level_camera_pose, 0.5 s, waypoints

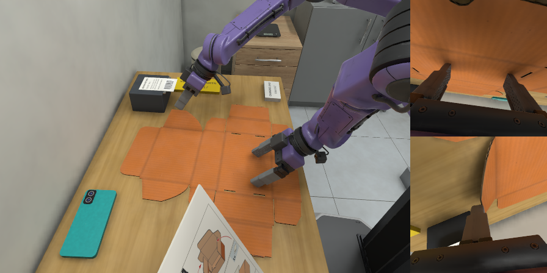R -76 510 685, -54 83 -10, -16 -22 -96, 0. L 141 545 463, -65 75 10, -15 0 -99, 93. Base. Camera 566, 0 69 73, 100 0 0
R481627421446583490484478404000 L535636366435575510485500401093 B500500500

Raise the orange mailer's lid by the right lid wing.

R480628414443574466486450415000 L535638366437577510484500401094 B500500501
